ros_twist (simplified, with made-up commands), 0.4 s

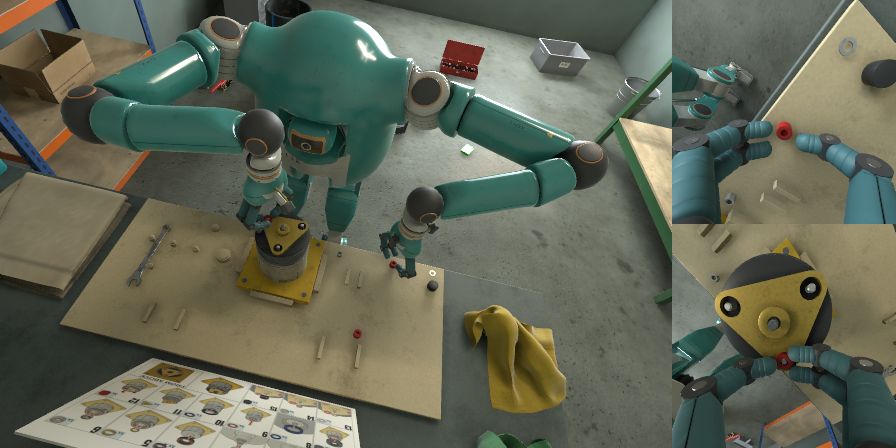R 372 -30 165, 0 0 -100, 83 -56 -1, 11, tips 0 -16 130, 12 12 131, -12 12 131. L 310 271 29, 0 0 -100, 81 59 0, 22, tips 0 20 129, 12 -19 131, -12 -19 131. Base. Camera 774 139 766, -59 -4 -81, -23 97 12

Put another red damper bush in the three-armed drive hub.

right_twist: {linear: {x: 0.030, y: -0.088, z: 0.022}, angular: {x: 0.00, y: 0.00, z: -0.31}}
right_gripper: {position: 0.023}
right_thumb: {thumb_x: 0.000, thumb_y: -0.011, thumb_z: 0.000}
right_index: {index_x: 0.000, index_y: 0.017, index_z: 0.000}
right_middle: {middle_x: 0.000, middle_y: 0.017, middle_z: 0.000}
left_twist: {linear: {x: -0.002, y: 0.000, z: -0.021}, angular: {x: 0.00, y: 0.00, z: 0.00}}
left_gripper: {position: 0.011}
left_thumb: {thumb_x: 0.000, thumb_y: -0.012, thumb_z: 0.000}
left_index: {index_x: 0.000, index_y: 0.014, index_z: 0.000}
left_middle: {middle_x: 0.000, middle_y: 0.013, middle_z: 0.000}
cmd_vel: {linear: {x: 0.000, y: 0.000}, angular: {z: 0.000}}
